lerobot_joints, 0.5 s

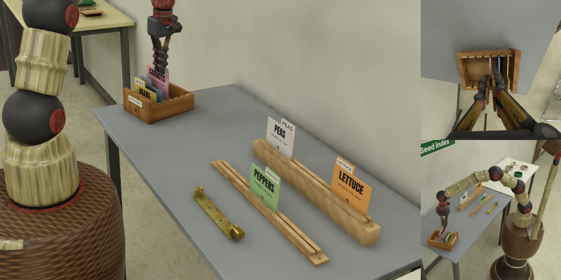R joints -8 26 22 71 4 59 -64, 711 107 174, 3 6 -100, -94 34 -1, 2. Torso joints 212. Base. Camera -656 -765 775, 79 39 -48, 46 -89 4
{"j1.pos": -7.6, "j2.pos": 25.5, "j3.pos": 22.0, "j4.pos": 71.0, "j5.pos": 3.6, "j6.pos": 59.2, "j7.pos": -64.3, "grip.pos": 2, "t1.pos": 212.3, "forward.pos": 0.0, "left.pos": 0.0, "turn_left.pos": 0.0}

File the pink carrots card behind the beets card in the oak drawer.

{"j1.pos": -8.5, "j2.pos": 27.5, "j3.pos": 22.3, "j4.pos": 70.2, "j5.pos": 1.6, "j6.pos": 59.0, "j7.pos": -62.5, "grip.pos": 0, "t1.pos": 212.3, "forward.pos": 0.0, "left.pos": -0.1, "turn_left.pos": 0.0}
